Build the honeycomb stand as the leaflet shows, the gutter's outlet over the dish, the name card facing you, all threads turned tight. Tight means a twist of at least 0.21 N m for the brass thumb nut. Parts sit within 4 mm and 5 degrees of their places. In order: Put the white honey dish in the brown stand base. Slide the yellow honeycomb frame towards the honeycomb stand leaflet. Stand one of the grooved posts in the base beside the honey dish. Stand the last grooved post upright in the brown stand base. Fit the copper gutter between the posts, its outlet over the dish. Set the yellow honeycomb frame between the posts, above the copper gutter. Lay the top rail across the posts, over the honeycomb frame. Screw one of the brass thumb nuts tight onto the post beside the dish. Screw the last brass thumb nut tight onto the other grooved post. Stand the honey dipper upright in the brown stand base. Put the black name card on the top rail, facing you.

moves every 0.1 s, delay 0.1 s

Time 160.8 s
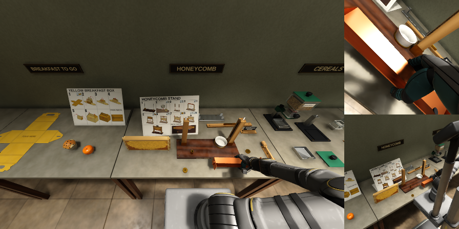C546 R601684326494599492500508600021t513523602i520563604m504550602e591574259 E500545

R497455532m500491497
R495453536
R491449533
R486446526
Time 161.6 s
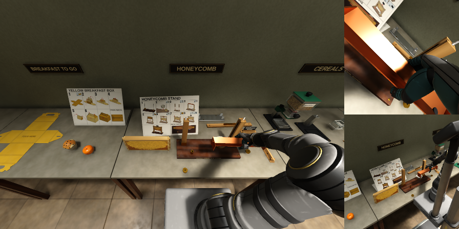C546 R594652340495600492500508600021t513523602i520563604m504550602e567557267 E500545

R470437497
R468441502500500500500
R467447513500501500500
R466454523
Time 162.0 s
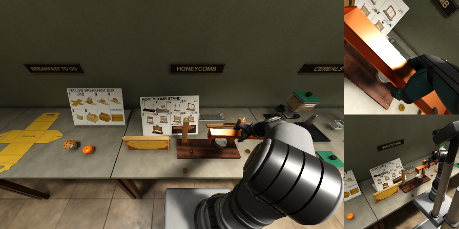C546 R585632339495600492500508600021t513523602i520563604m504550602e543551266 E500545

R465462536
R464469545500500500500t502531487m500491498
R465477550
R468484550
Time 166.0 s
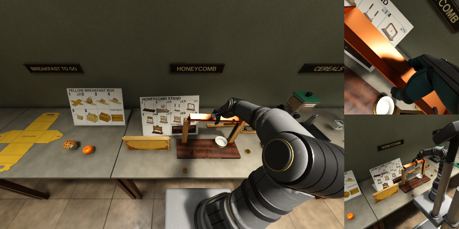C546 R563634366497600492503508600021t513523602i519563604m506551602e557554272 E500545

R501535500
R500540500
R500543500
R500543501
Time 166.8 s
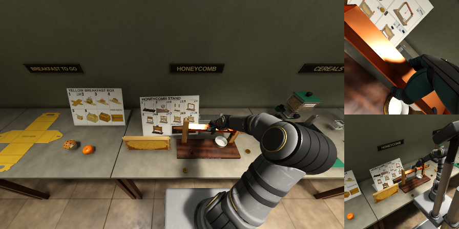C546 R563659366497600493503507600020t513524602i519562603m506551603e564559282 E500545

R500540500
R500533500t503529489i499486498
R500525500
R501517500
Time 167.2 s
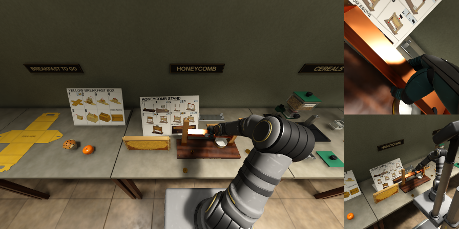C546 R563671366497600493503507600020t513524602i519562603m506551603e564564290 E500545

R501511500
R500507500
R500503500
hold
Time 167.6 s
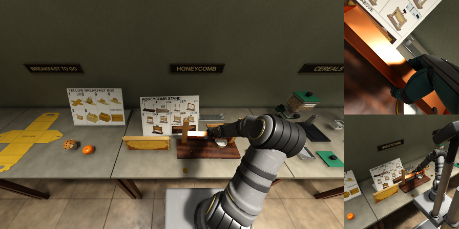C546 R563675366497600493503507600021t513523602i519562603m506551603e564565294 E500545

hold
Rt501516495i500493499m499495498
R500500500t499500500i500499500m500499500
Rt500499500i500501500m500501500
Rt500499500i500502500m501502500
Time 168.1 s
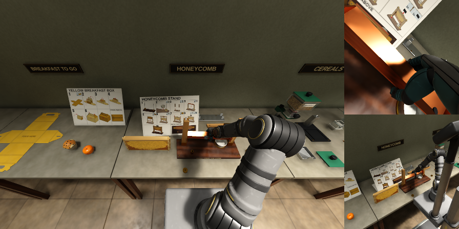C546 R563675366497600493503507600024t513521602i520563603m506552603e564566294 E500545

Rt501500500i500502500m500502500
Ri499502500m500503500
Rt500491501i500509501m500515501
Rt500482502i500518502m500525502
Rt500476502i500523500m500525502
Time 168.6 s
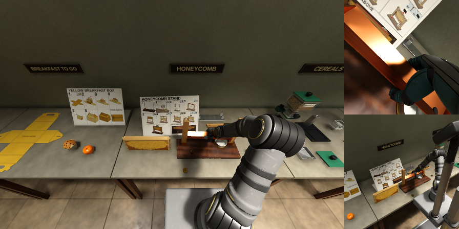C546 R563675366497600493503507600032t513518602i519568604m506558603e564566294 E500545

Rt500480501i500513500m499520501
Ri500507499
Ri500501500
hold
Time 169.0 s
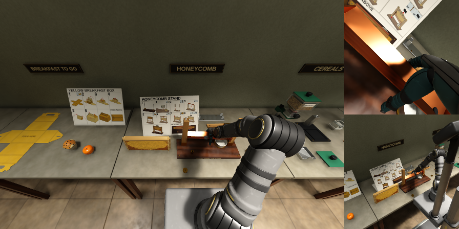C546 R563675366497600493503507600081t513493604i520588604m506585605e564566294 E500545

hold
R500498500i501499500
R501495500
R501488501
R501481501i500499500
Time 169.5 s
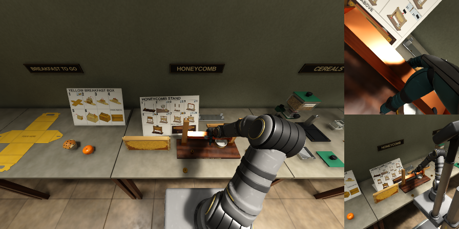C546 R563675366497600493503507600081t513492604i520588604m505586605e564565294 E500545

R501473504i500498501
R501465509
R501460517t500507500i500491501m500494500
R501456526t500512500i500487500m500489500
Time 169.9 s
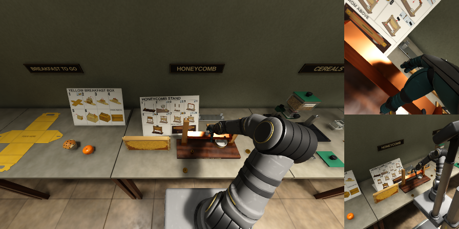C546 R564666367497600493503507600081t513492604i520587605m505586605e564563289 E500545

R497456533t500512500m500488500
R492456538502500501500t500511500i500491500m500489500
R483456537504500501500t500510500i499496500m500494500
R473456532507500501500t500503500i500498500m500499500
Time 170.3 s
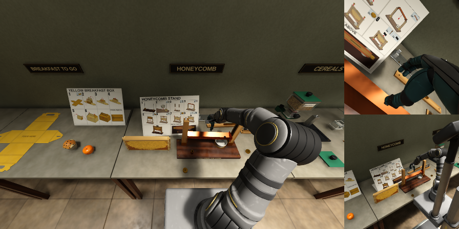C546 R562652377497600494503506600053t513506605i520572605m505572605e564562288 E500545

R462457524510500501500t500505500i500498500m500497500
R452457516512500501500t501516498i500491500m500491499
R445457510514500502500t500504500i500498500m500498500
R441458506514500502500t499496500
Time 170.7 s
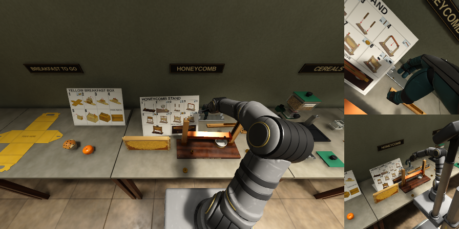C546 R551639385496600504503496600037t513517604i520567606m505567605e558560287 E500545

R440458505515500502500
R439458505515499502500i500502500
R439460504514499502500t500497500
R439463501513499502500
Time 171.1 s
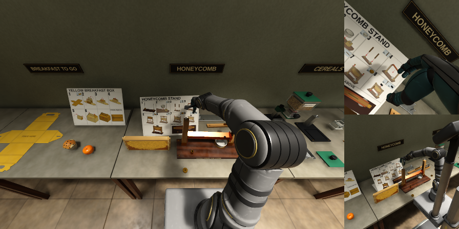C546 R532626388494598520503480598046t512510604i520569605m505569605e547555282 E500545

R440472497510500501500
R441483492
R441498487502500500500
R442512481498500499500e490502504
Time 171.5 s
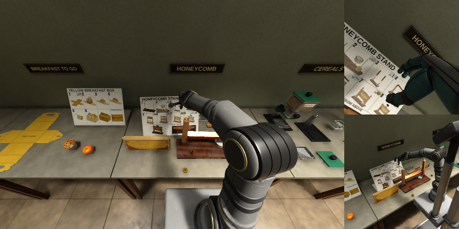C546 R515618387493595529503471596047t512509605i520569605m505569605e539554278 E500545

R443523476494499499500e490503509
R444531472491499498500
R444534470489499498500
R445536469489500497500
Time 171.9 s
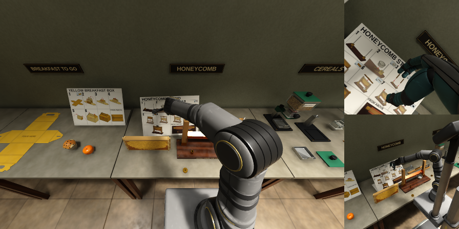C546 R497623381494597525502475597047t513509605i520569605m505569605e536554280 E500545

R445537469488500498500
R445537469488499498500
R447537470489499498500
R450537472490499498500
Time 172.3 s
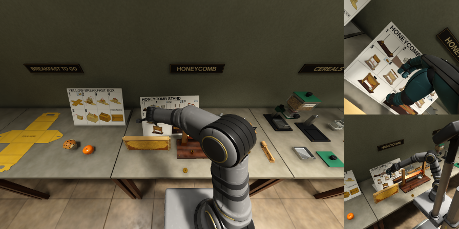C546 R477636369497599511501489599047t513509605i520569605m505569605e530557286 E500545

R458536476491499498500
R466533481493500498500
R476527487495500499500
R486521492
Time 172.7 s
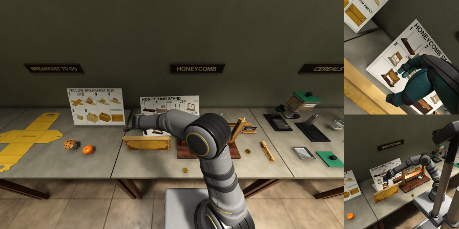C546 R465646362500600503500497600047t513509605i520569605m505569605e523563292 E500545

R494514496
hold
hold
hold
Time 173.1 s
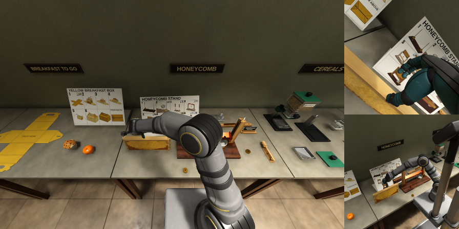C546 R461652360500600500501500600047t513509605i520569605m505569605e520566295 E500545

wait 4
R502499500
hold
hold
hold
R501505501
R501511500
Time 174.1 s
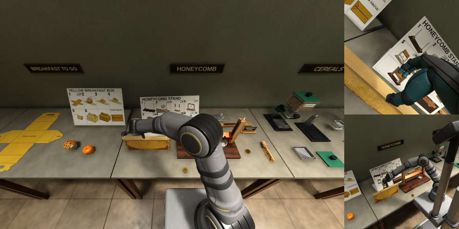C546 R461652360500600500501500600047t513509605i520569605m505569605e520566294 E500545

R502522500
R502529500
R502532500
R501530500t500503500i500497500m500497500
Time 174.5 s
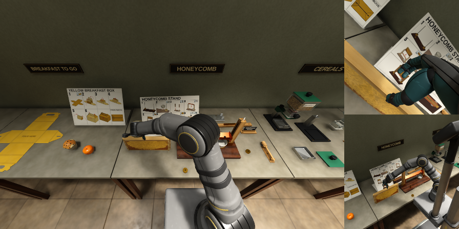C546 R462657360500600500501500600047t513509605i520569605m505569605e518567296 E500545

R501524500t500505500i500495500m500495500
R501517500t500505500i500495500m500495500
Rt500505500i500495500m500496500
R501504500t501508499i500496499m500496499
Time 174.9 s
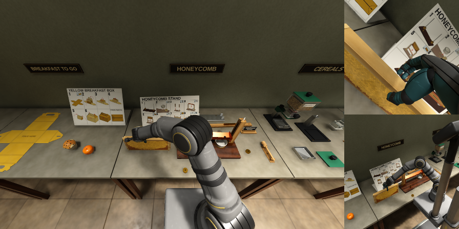C546 R462666360500600500501500600040t513513605i520565605m505565605e515571298 E500545

Rt500501500i500498500m500498500
Rt500505499i500496499m500497499
Rt501516496i499491498m500492498
Rt500503500i500496500m500496500
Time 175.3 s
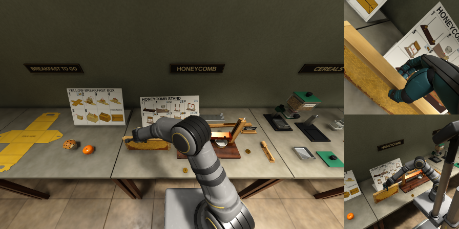C546 R462667360500600500501500600032t513518604i520562605m505562605e515571298 E500545

Rt500497501i500502501m500497501
Rt501509498i500496499m500497499
Rt502526491i499489497m500490496
Rt504536483i498483494m499485493
Rt504534484i498484495
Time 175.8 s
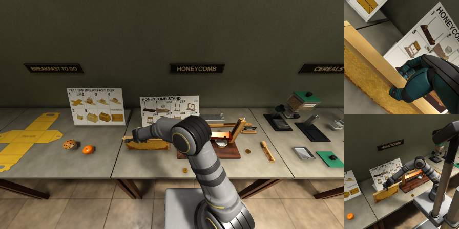C546 R462667360500600500501500600023t513522604i520558604m505558604e515571298 E500545

Rt504534484i498482494m499483493
hold
hold
R501496501
R501492501
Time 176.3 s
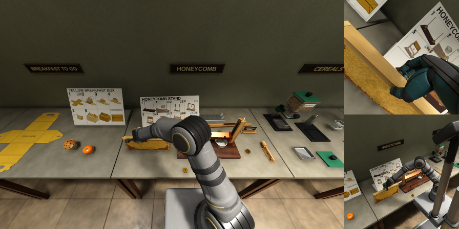C546 R462667360500600500501500600022t513523604i520557604m505557604e515571298 E500545

R501484501
R501475500
R501465500
R501455500
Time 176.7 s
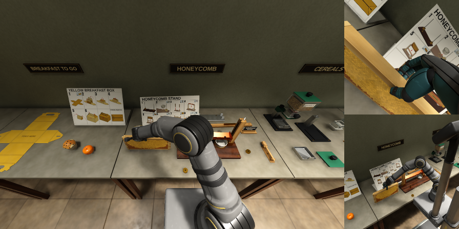C546 R462663360500600500501500600022t513523604i520557605m505558605e516570297 E500545

R501450500e517485490
R501446500t504533484i498483495m500484493
R505443498
R509441497
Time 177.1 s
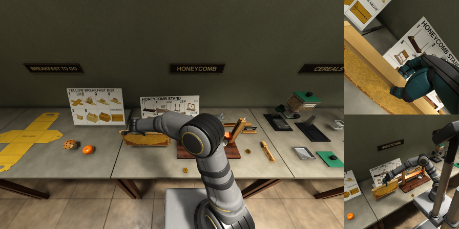C546 R462649360500600500501500600022t513523604i521557605m506558605e521565294 E500545

R518440495t504532485i497484495
R527441493t504531486i497485495m498485493
R538443489t504530487m498485494
R548446487t504529487i498486495
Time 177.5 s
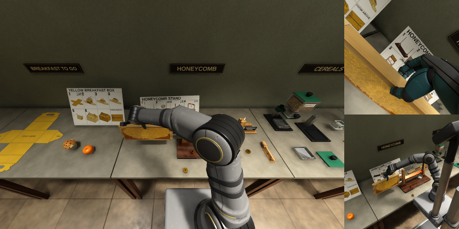C546 R467631358500600500501500600022t513523604i520557605m506558605e527559287 E500545

R554449485m499486494
R558451484
R559452483
R560452484
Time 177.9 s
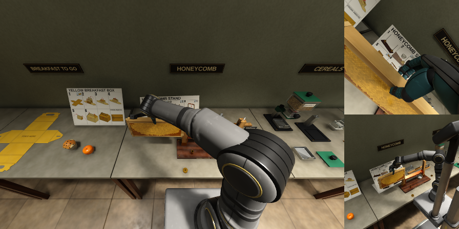C546 R483616354500600500501500600022t513523604i520558605m505558605e535552271 E500545

R560452485
R560453486
R562457491
R563461496500499500500
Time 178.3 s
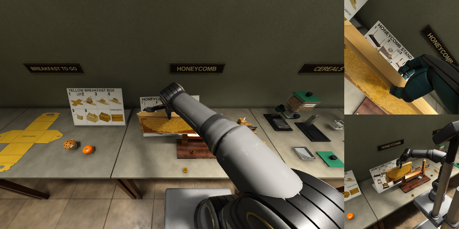C546 R502603349500600500501500600022t514523604i520558605m505558605e539551254 E500545

R565467505
R567472513
R568478520
R569482525
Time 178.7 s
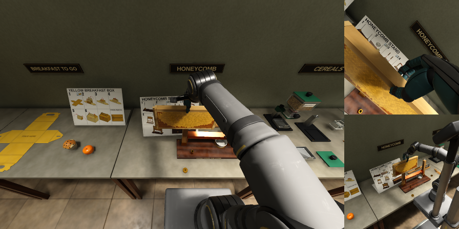C546 R521593351500600500500500600022t514523604i520558605m505558605e541552248 E500545

R570484527
R570485528501500500500
R567487527
R563491526
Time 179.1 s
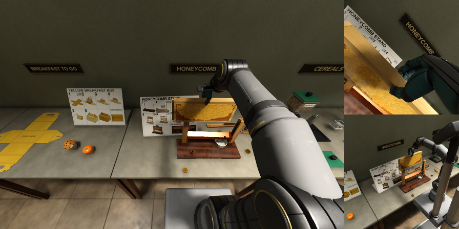C546 R543589359499600500499500600022t514523604i520558605m505558605e542551254 E500545

R554499522
R543507517
R530515512
R518519507
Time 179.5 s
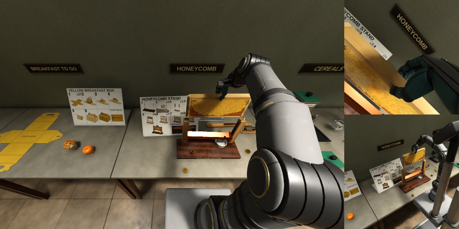C546 R559590366499600501499499600022t514523604i520558605m505558605e543551263 E500545

R509518503t503530487i498485495m500485493
R504514501
R501507500
hold
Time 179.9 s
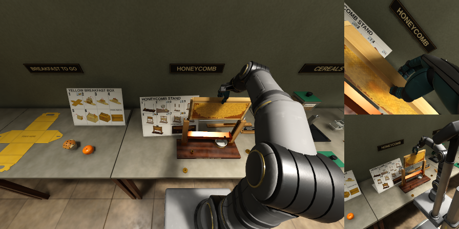C546 R563596367500600501499499600022t514523604i520558605m506558605e544551265 E500545

hold
hold
R501497499
hold
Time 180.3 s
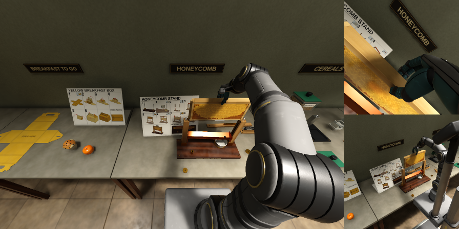C546 R563597367500600501499499600022t514523604i520558605m506557605e544551265 E500545

R501498499
R501499500
R501500500
R501501500
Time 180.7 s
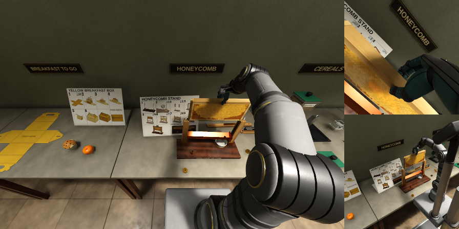C546 R563597367500600501500499600022t514523604i520558605m506557605e544551265 E500545

R501501499
hold
hold
hold
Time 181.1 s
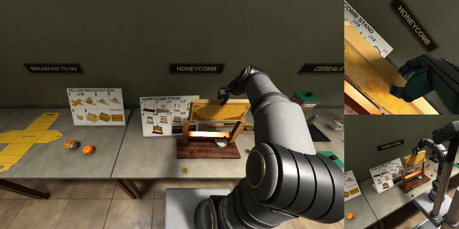C546 R563599367500600501500499600022t514523604i520558605m506557605e544551265 E500545

hold
hold
R499496499
hold
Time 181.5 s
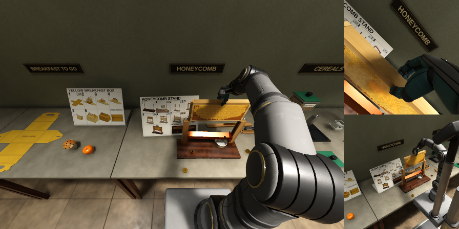C546 R563599367500600501500499600022t514523604i520558605m506557605e544551265 E500545

hold
hold
hold
R500498500t502529487i498486496
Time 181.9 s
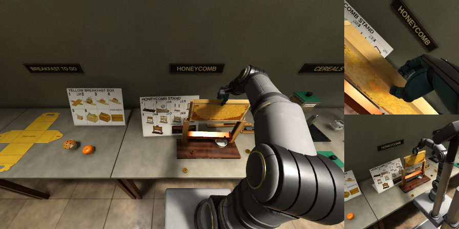C546 R563598367500600501500499600022t514523604i520558605m506557605e544551265 E500545

hold
R501499500
R501500501
R501502500
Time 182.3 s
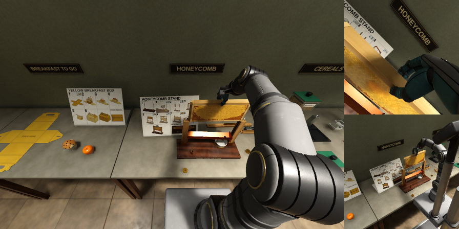C546 R563599367500600501499499600022t513523604i520558605m506558605e544551265 E500545

R501503500
R500503500
R500503500
hold
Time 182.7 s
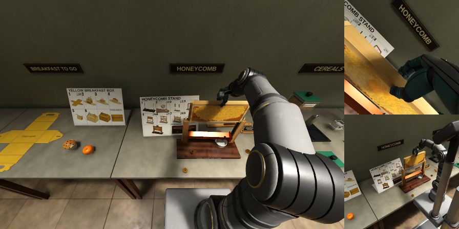C546 R563601367500600501500499600022t513523604i520558605m506558605e544551265 E500545

hold
hold
hold
R501504499
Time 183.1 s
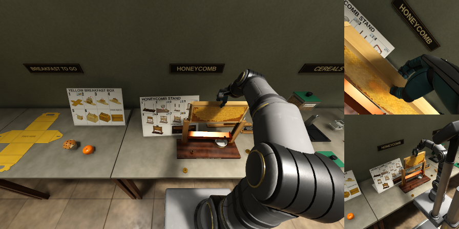C546 R563602367500600501500499600022t513523604i520558605m506558605e544551265 E500545

R501512499
R501523499500501500500
R500530500
R500535500t503528488i498487496
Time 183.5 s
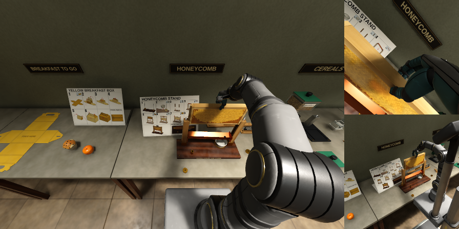C546 R563607367500600501500499600022t513523604i520558605m506558605e544551265 E500545

R500537500
R500538499
R501538499
R501536499
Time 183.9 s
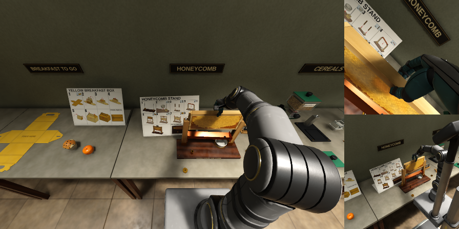C546 R563619367500600501500499600022t513523604i519558605m506558605e544551268 E500545

R501534499
R500528499
R500521499
R500514500
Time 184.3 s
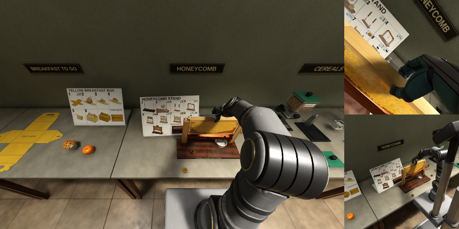C546 R563631367500600501500499600022t513523604i519558605m506558605e544552271 E500545

R501508500
R501504500
hold
hold
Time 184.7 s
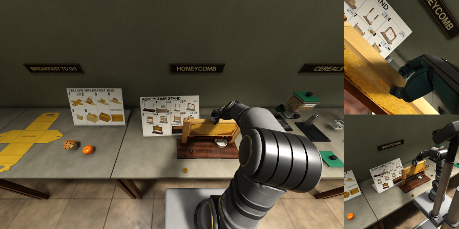C546 R563634367500600501500499600022t513523604i519558605m506558605e544552273 E500545

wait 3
R500500500t501516496i500493499m499492497
Rt501500500i500499500m500499500
Rt500499500i500501500m500501500
Rt500499500i499502500m500502500
Rt500499500i500503500m500502500
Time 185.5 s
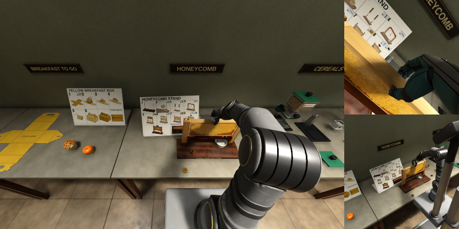C546 R563634367500600501500499600026t513520604i520559605m506559605e544553274 E500545

Rt500498500i500503500m500503500
Rt500491500i500508500m500508500
Ri500506500
Rt500494500i500504500m499504500
hold
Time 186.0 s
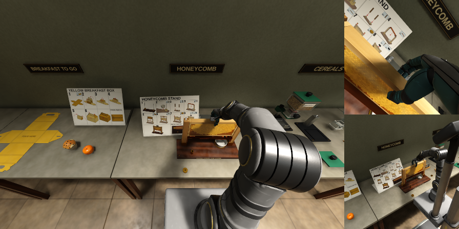C546 R563634367500600501500499600041t513513605i520566606m506567605e544553274 E500545

R501498500
R501495500
R501490500
R501484501
